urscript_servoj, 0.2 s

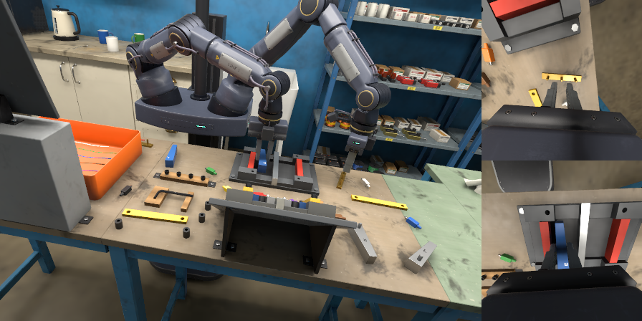R joints -52 83 14 40 -26 75 63, 390 314 59, 0 0 -100, -6 100 0, 20. L joints 38 30 -14 83 -8 53 25, 371 580 59, 0 0 -100, -94 34 0, 18. Torso joints 581. Base. Camera 1128 301 487, -85 -6 -52, -13 99 10
servoj([-0.9110, 1.4533, 0.2382, 0.7058, -0.4498, 1.3166, 1.1033]) # right
rq_move(208) # right
servoj([0.6618, 0.5235, -0.2393, 1.4412, -0.1422, 0.9221, 0.4409]) # left
rq_move(213) # left
set_torso([0.581])
set_base([0.000, 0.000, 0.0000])

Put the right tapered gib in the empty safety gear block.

servoj([-0.8962, 1.4620, 0.2799, 0.7057, -0.4952, 1.3188, 1.1177]) # right
rq_move(255) # right
servoj([0.6613, 0.5219, -0.2393, 1.4411, -0.1425, 0.9237, 0.4410]) # left
set_base([0.000, 0.000, -0.0001])
